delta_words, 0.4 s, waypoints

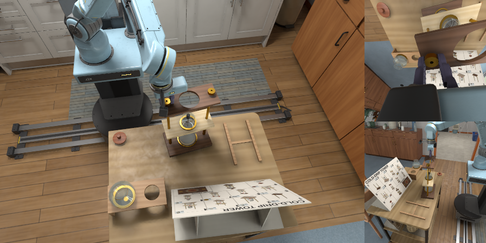R -60 673 461, 0 100 0, 95 0 31, 23. Base. Camera 1742, 0 87 50, 100 0 0

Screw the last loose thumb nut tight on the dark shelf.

R left 1 down 1 cw 3 open 15 B500500500
